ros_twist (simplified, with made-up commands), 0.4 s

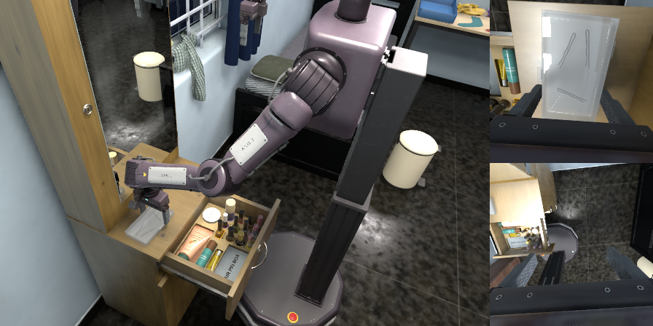R 392 -209 1241, 0 0 -100, 0 -100 0, 110. L 492 294 749, -4 0 -100, 100 -4 -4, 90. Base. Camera -35 886 1730, 25 -69 -68, -91 -41 8

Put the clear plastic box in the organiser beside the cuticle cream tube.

right_twist: {linear: {x: -0.002, y: 0.001, z: 0.001}, angular: {x: 0.00, y: 0.00, z: 0.00}}
right_gripper: {position: 0.110}
left_twist: {linear: {x: -0.220, y: -0.054, z: 0.021}, angular: {x: 0.01, y: 0.03, z: 0.03}}
left_gripper: {position: 0.085}
cmd_vel: {linear: {x: 0.000, y: 0.000}, angular: {z: 0.000}}
